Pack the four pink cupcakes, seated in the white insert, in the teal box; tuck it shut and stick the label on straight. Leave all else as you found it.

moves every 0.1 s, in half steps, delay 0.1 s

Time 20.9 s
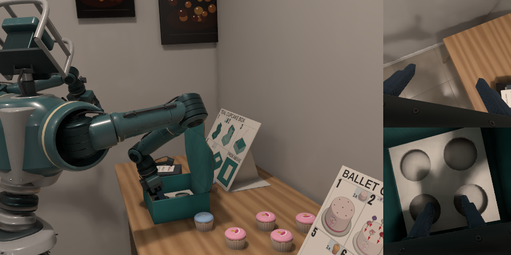C511 R469630547533594511531500405048e498538500 L383563637515588545595500469110e302531608

R496418491e500442476
R504400480e504434454
R527408454500502500500e515444415
R550428429498504501500e519460382
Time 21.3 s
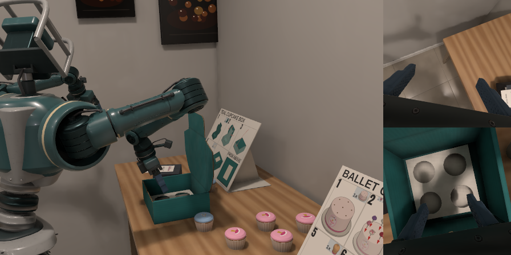C511 R470611544533594511531501405074e499526493 L383563637515588545595500469110e302531608

R564438416e515476360
R566442415498502501500e506492351
R563442414498504501500e499524345
R565444413e486546345
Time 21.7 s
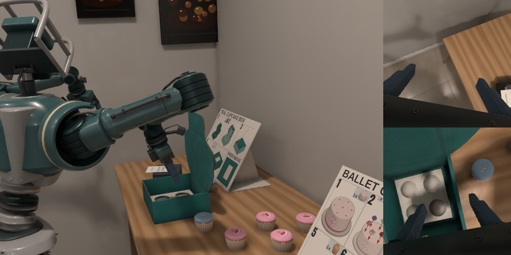C511 R483597526532594511529501404076e502520464 L383563637515588545595500469110e302531608

R570446415499504498500
R576450417499504498500
R587464423497504499500
R599480433
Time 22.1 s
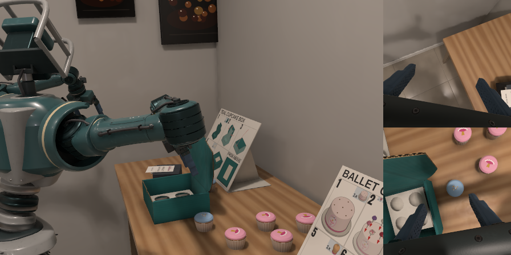C511 R499585508533594510527501404076e496532431 L383563637515588545595500469110e302531608

R608500448497504499500
R614518461497506499500
R616534473
R616544482
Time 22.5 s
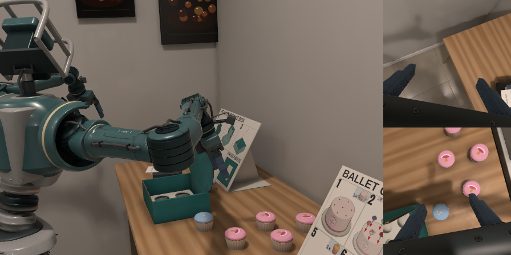C511 R522586498533594509524501403076e490543420 L383563637515588545595500469110e302531608

R616550487499504498500
R615550489
R613548490499502498500
R608548490499502498500
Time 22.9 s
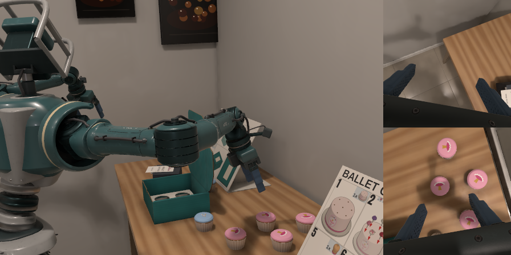C511 R547596495533594508522501403076e493541424 L383563637515588545595500469110e302531608

R589540491499502498500
R564528494499502498500
R534514497
hold
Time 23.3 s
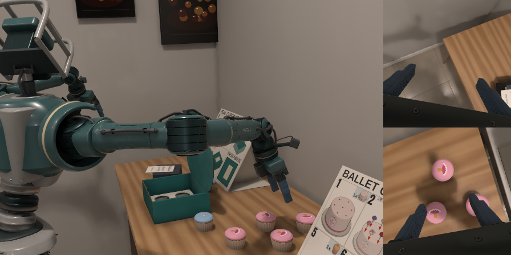C511 R564604494533594508521500402076e498539433 L383563637515588545595500469110e302531608

hold
hold
R515514504
R528530509
R542546513
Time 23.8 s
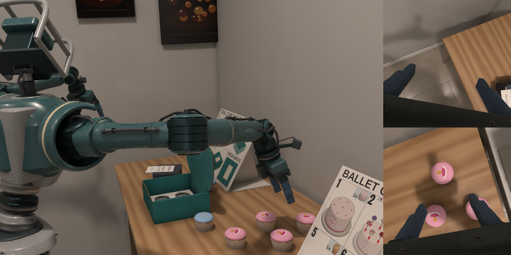C511 R566605494534594507521500402076e499539435 L383563636515588545595500469110e302531608

R552554515
R550554516
R544552514
R536548510
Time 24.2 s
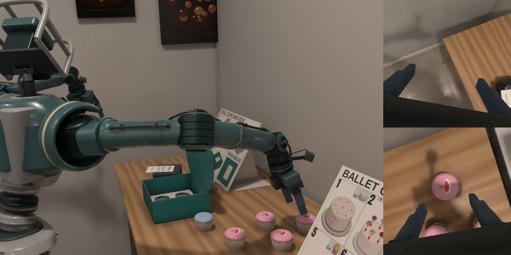C511 R576616497533594507521500402076e503542447 L383563637515588545595500469110e302531608

R526546508
R518540505
R514536502499500498471
R509520500
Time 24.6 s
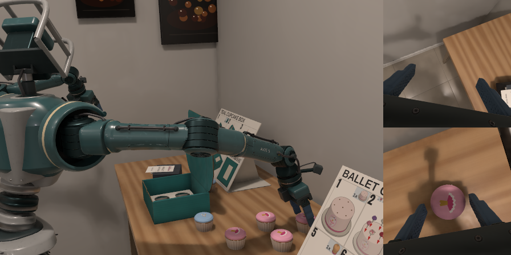C511 R582626499533594507521500402076e505548456 L383563637515588545595500469110e302531608

R503506501
R500500500
hold
hold
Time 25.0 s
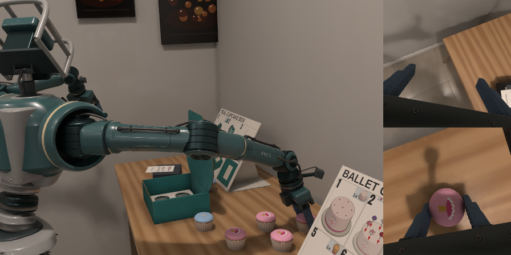C511 R583629499534594507521500402053e506549458 L383563637515588545595500469110e302531608

hold
hold
R500496500
R500476500
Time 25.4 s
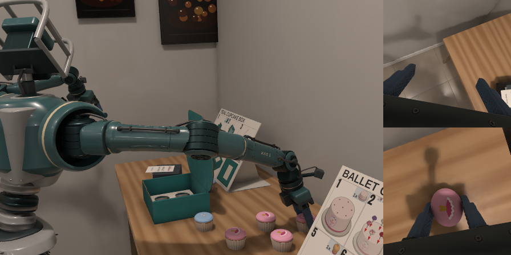C511 R583629499534594507521500402049e506549458 L383563637515588545595500469110e302531608

R496450500
R471426499e492452455
R443418496501502502500e485448432
R416428496501504502500e477474416
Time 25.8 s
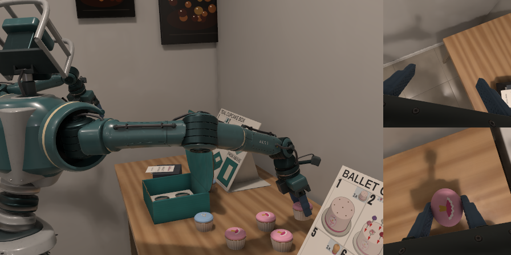C511 R579617499534594507521500402049e505543452 L383563637515588545595500469110e302531608

R398440496500504500500
R394446495500504500500
R390446497500506500500
R389446495
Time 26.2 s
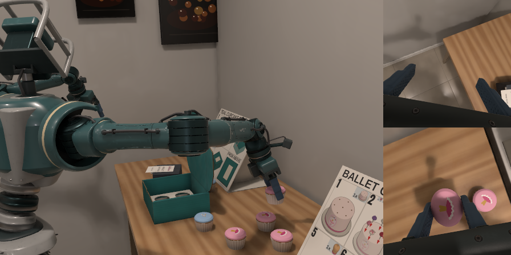C511 R557603498534594506518500402049e499540434 L383563637515588545595500469110e302531608

R389446495499504503500
R389448495499506503500
R389448495
R389450500501504502500
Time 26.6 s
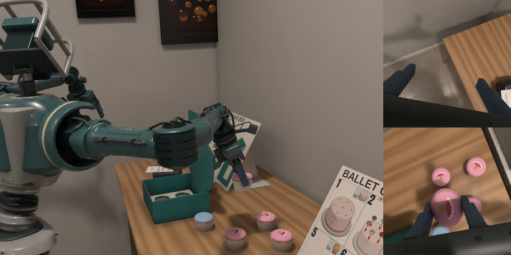C511 R532591497535594505514500401049e493542423 L383563637515588545595500469110e302531608

R388454507501506502500
R389468527498506501500
R397486549498506501500e533458555
R416510574e543444586
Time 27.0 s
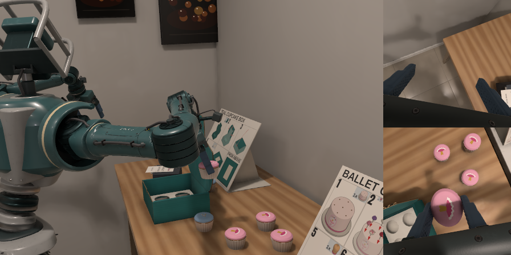C511 R508583501535594504510500401049e492541423 L383563636515588545595500469110e302531608

R433532592499504503500e546442620
R451548601499506503500e542454633
R464556606e531474638
R469558606501504502500e519490637
